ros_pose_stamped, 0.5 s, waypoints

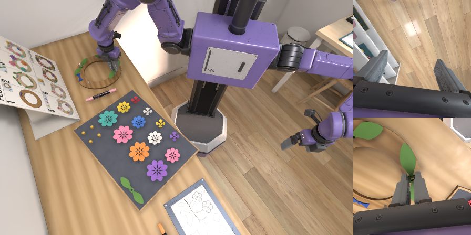R 123 -540 55, 1 1 -100, 5 100 1, 14. L 402 328 90, 0 0 -100, -11 99 0, 94. Base. Camera 721 -151 739, -48 -3 -88, -17 98 6
right_pose: {position: {x: 0.1228, y: -0.5396, z: 0.0551}, orientation: {x: 0.025, y: 1.000, z: 0.003, w: 0.006}}
right_gripper: {position: 0.0135}
left_pose: {position: {x: 0.4017, y: 0.3275, z: 0.0897}, orientation: {x: 0.054, y: -0.999, z: -0.002, w: 0.002}}
left_gripper: {position: 0.0940}
base: {forward: 0.0000, left: 0.0000, turn_left: 0.000}

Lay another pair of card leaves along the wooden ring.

right_pose: {position: {x: 0.1206, y: -0.5422, z: 0.0539}, orientation: {x: 0.030, y: 1.000, z: 0.000, w: 0.000}}
right_gripper: {position: 0.0113}
left_pose: {position: {x: 0.4024, y: 0.3278, z: 0.0896}, orientation: {x: 0.054, y: -0.999, z: -0.003, w: 0.002}}
base: {forward: -0.0001, left: 0.0000, turn_left: 0.000}
